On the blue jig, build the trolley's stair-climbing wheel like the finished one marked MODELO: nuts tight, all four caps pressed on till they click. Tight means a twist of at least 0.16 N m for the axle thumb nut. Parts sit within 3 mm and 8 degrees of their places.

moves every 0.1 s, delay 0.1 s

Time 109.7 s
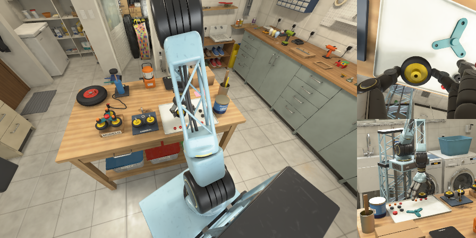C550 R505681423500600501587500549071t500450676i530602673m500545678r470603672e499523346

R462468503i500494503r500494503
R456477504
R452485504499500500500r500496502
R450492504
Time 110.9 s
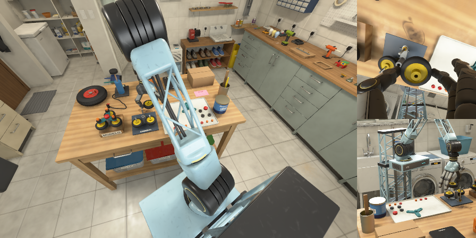C550 R445667428500600500587500549071t500450676i530595676m500545678r470596676e474530341

R472501502
R483501501
R493500500
hold
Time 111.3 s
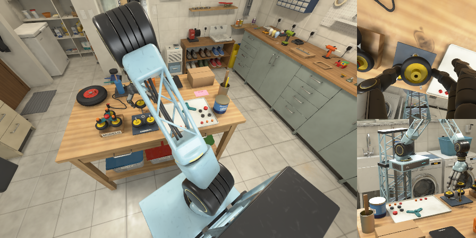C550 R434668429500600500587500549071t500450676i530595676m500545678r470596676e470532341

R500499500
hold
hold
hold
hold
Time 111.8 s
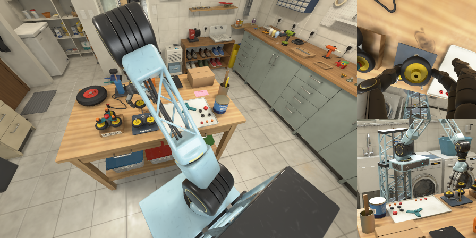C550 R434668429500600500587500549071t500450676i530595676m500545678r470596676e470532341

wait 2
R501505500
R501510500
R501513500
R501512500
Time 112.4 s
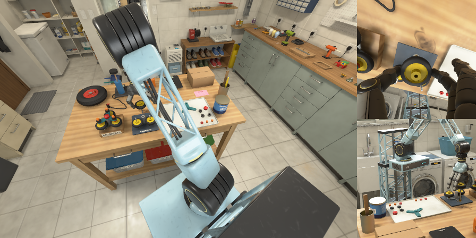C550 R434671429500600500587500549071t500450676i530595676m500545678r470596676e469533342

R501515499
R500519500
R500526500
R501531500
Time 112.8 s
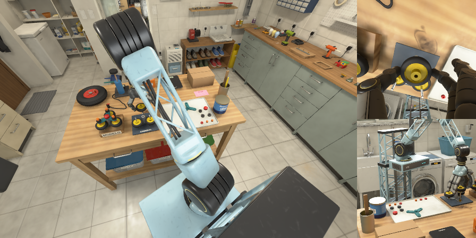C550 R434678429500600500587500549071t500450676i530595676m500545678r470596676e467537346

R501530500
R500524500
R500517500
R500512500
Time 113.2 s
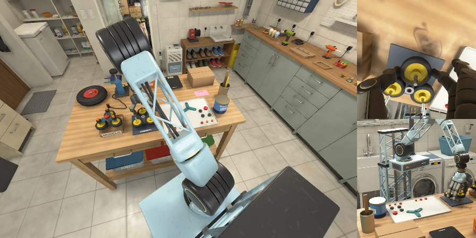C550 R434690429500600500587500549071t500450676i530595676m500545678r470596676e464542350

R500506500
hold
hold
Rt500512498m500482497r500499500
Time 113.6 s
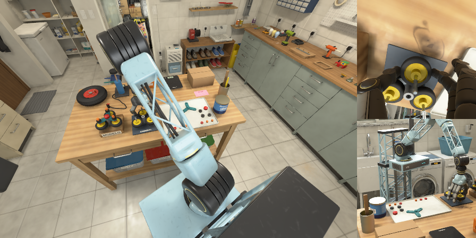C550 R434693429500600500587500549071t500450676i530595676m500545678r470595676e464543351

Rt500504500m500494500
Rt500499500m500501500r500501500
Rr500501500
Rt500499500
Rm500501500
Rt500499500
hold
R500498500
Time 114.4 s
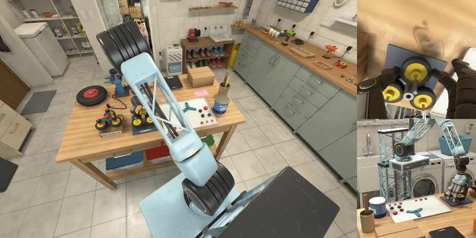C550 R434693429500600500587500549076t500448676i530595676m500547678r470596676e464543351

R500488500
R500477500
R501466499
R500460500t500495500i500511494m500503500r500511494
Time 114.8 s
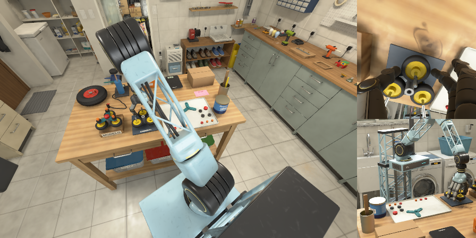C550 R434686429500600500587500549077t500448676i530595676m500548678r470596676e466539347

R500464500t500491500i500517491m500506500r500517490
R501475500t500490500i500523486m500509500r500520487
R500488500i500516489r500516489
Ri500510492r500512491
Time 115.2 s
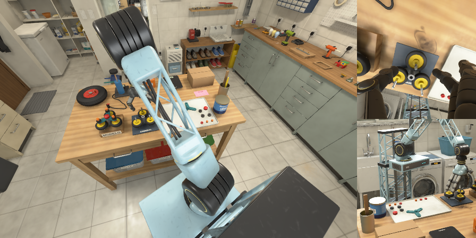C550 R435672429500600500587500549092t500439676i530615665m500554678r470614666e469533342

R500500500i500505496r500508494
Rt500501500i500505496
Rr500502498
Rt500496501i500502498m500505501r500501499
